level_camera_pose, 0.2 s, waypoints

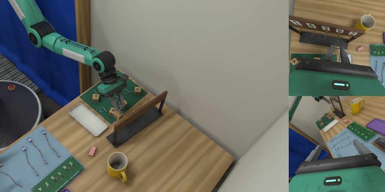R -397 1000 462, 76 45 47, 40 24 -88, 110. L 35 1005 701, 37 83 -41, -74 0 -67, 24. Camera 1963, 11 79 60, 99 -14 0
R401750366576545547540524412110 L509751425537583459426500433024

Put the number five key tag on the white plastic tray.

R401750365576545547540524412110 L508751426537583459426500433000
